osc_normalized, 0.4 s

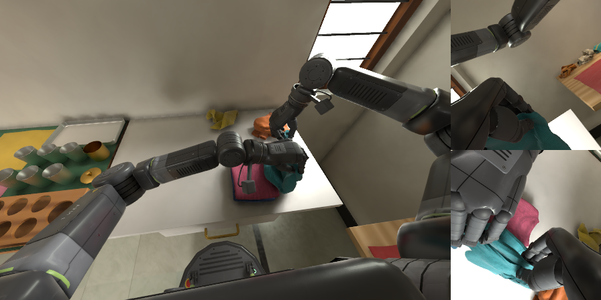R 421 -277 1000, -8 -43 -90, 16 88 -44, 2, tips 16 37 125, 22 55 126, 3 54 126, -12 48 122, -27 49 109. L 295 -261 999, -6 -61 -79, 7 79 -61, 0, tips 12 -38 124, 22 -52 126, 1 -52 127, -13 -48 122, -28 -49 109. Base. Head -8 48. Camera 90 -14 1378, 63 -9 -77, -14 -99 0

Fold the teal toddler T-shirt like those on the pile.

[0.016, 0.188, -0.078, 0.000, 0.000, 0.000, 1.00, 0.000, 0.000, 0.000, 0.000, 0.000, 0.000, 0.000, 0.000, 0.000, 0.000, 0.000, 0.000, 0.000, 0.000, 0.000, 0.008, 0.180, -0.074, 0.000, 0.000, 0.000, 1.00, 0.000, 0.000, 0.000, 0.000, 0.000, 0.000, 0.000, 0.000, 0.000, 0.000, 0.000, 0.000, 0.000, 0.000, 0.000, 0.000, 0.000, 0.000, 0.000, 0.000]
